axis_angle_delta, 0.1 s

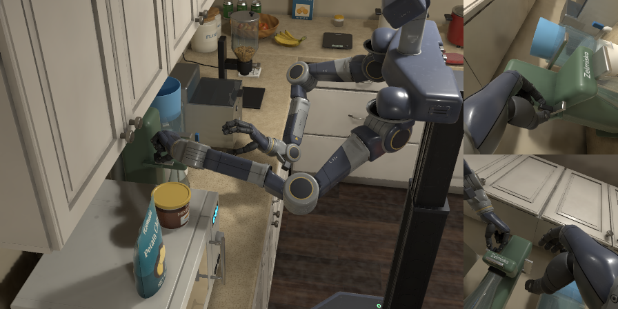R 556 30 1192, 92 39 -11, 10 4 99, 70, tips 15 4 125, 21 89 125, 4 89 125, -13 89 121, -28 92 108. L 743 192 1227, 66 -16 -73, -26 87 -42, 3, tips 14 -32 125, 16 -57 125, 6 -43 75, -10 -40 67, -22 -39 60. Camera 274 1506 2177, 15 -81 -57, -98 -18 -1

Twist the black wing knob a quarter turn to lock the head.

right position: 0.0 0.0 0.0; gripper: 6.9; thumb: 0.0 0.0 0.0; index: 0.0 0.1 0.0; middle: 0.0 0.1 0.0; ring: 0.0 0.0 0.0; little: 0.0 -0.1 0.0
left position: 0.0 0.0 0.0; gripper: 0.0; thumb: 0.3 -2.6 -1.1; index: 0.4 2.1 -1.0; middle: 0.0 0.0 -0.2; ring: 0.0 0.0 -0.2; little: 0.1 0.0 -0.2
